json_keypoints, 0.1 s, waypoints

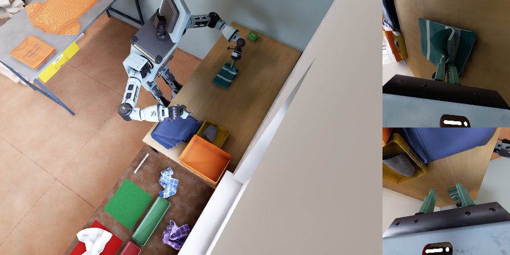R 469 -294 225, 8 56 -82, -99 14 0, 50. L 516 347 48, 6 -73 -68, 9 69 -72, 6. Base. Camera 942 -899 1725, -23 32 -92, 85 53 -3
{"right": {"points": [460.1, -361.2, 323.9, 503.8, -298.4, 225.1, 434.9, -288.8, 225.3]}, "left": {"points": [509.0, 434.8, 130.0, 517.3, 356.5, 38.4, 514.9, 338.4, 57.6]}, "base": [0.0, 0.0, 0.000]}

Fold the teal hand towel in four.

{"right": {"points": [459.8, -360.6, 324.1, 503.9, -298.4, 225.1, 434.9, -288.8, 224.9]}, "left": {"points": [509.6, 447.5, 116.8, 517.5, 363.1, 30.9, 515.4, 347.2, 50.0]}, "base": [0.0, -0.3, 0.000]}
